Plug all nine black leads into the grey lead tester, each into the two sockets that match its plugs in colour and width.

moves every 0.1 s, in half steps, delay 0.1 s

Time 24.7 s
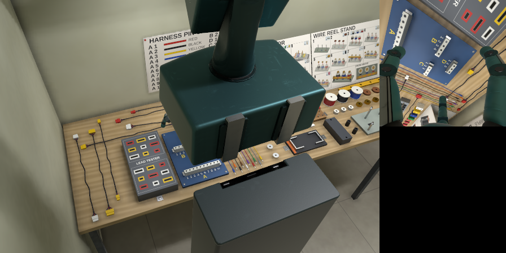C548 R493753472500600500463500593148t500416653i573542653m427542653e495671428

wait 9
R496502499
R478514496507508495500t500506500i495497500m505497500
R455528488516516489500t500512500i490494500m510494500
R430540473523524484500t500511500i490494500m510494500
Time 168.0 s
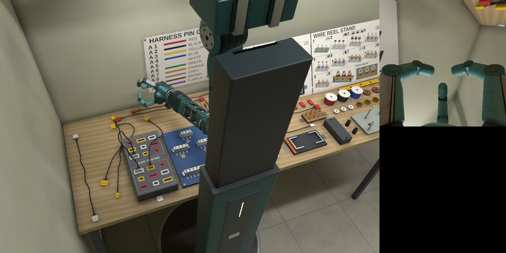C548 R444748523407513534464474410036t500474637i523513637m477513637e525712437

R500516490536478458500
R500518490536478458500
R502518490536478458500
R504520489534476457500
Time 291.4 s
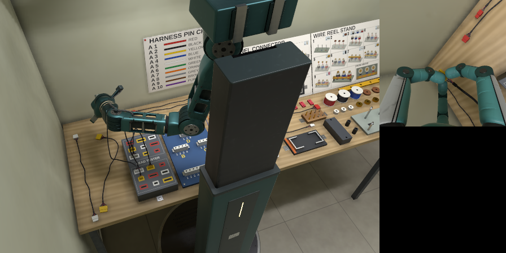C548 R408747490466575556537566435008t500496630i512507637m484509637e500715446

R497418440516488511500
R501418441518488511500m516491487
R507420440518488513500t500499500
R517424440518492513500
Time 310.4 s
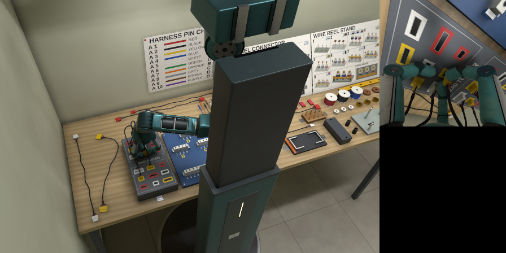C548 R453777458498599490536491407023t500477637i512507632m481511637e526717445

R500514502498500498500i510506510m501500498
R500502502489500494500i511507511
R500488502481500490500t500501500i513507511m502499499
R502478500480502488500t500501499i514508510
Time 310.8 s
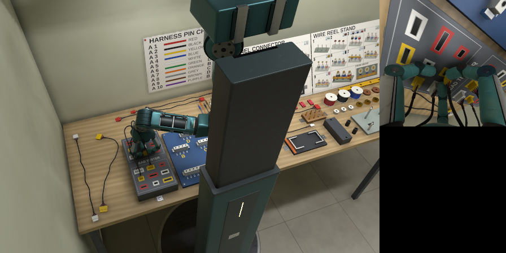C548 R453776458501599485536485408026t500477638i515508636m480512637e525717445

R504474501486502485500i507504503
R502480500494502491500i497499496
Ri494497494
hold
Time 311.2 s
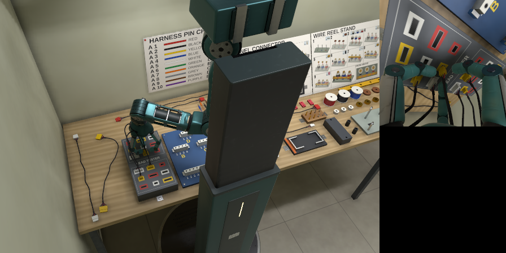C548 R453772458508597476533475409031t500478637i523513640m480511637e520717445

hold
hold
hold
R499506504504500501500
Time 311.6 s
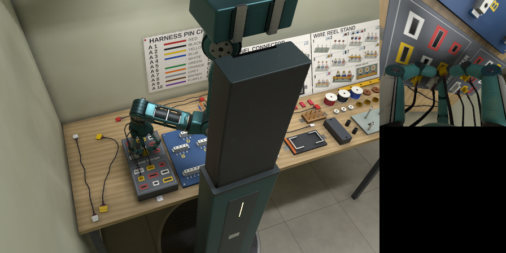C548 R453772458508597476533475409029t500478637i520511637m481511637e520717445

R497512508508500501500
R499512508508500501500
R500508502
R500506500
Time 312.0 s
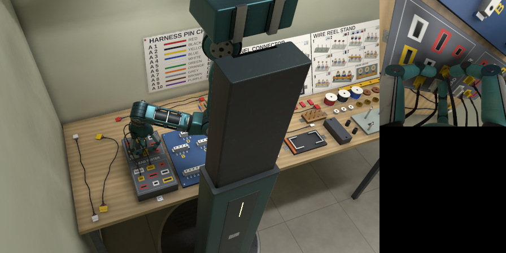C548 R453774459507598480533479408028t500478637i520511637m481511637e520717445

hold
R500500500
hold
Rt500502500i497498500m503498500
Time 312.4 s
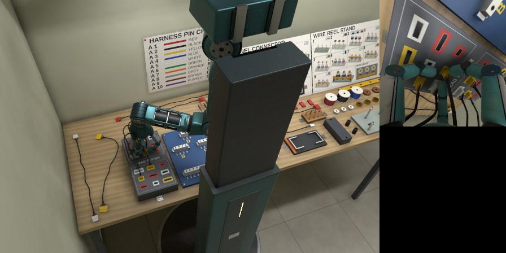C548 R453775459507598480533479408028t500478637i520511637m481511637e520717445

Rt500508500i492495500m508496500
Rt500506499i495497499m505497499
Rt500503497i494496495m506497496
Rt500508494i488493490m512493491
